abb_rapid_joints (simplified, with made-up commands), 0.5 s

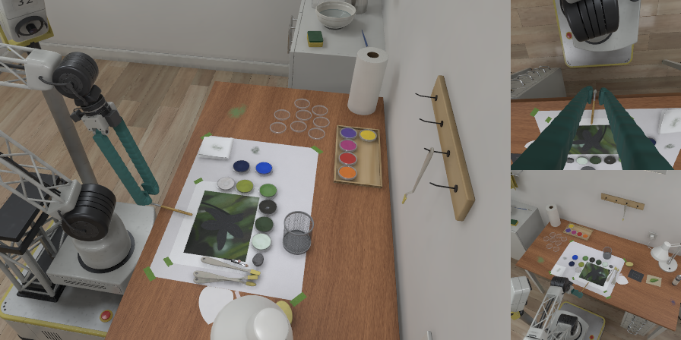R joints -11 -37 139 -7 64 24, 289 2 48, 27 -5 -96, 18 98 0, 18. Torso joints 35. Camera 767 -775 1013, -12 69 -71, 99 17 0
MoveAbsJ [-11.3,-37.4,138.8,-6.7,63.8,23.9], v10, fine, tool0;
g_MoveTo 18.1;
Set_torso [35.2];

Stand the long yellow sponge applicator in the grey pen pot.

MoveAbsJ [-8.6,-36.7,141.7,-5.8,59.8,20.5], v60, fine, tool0;
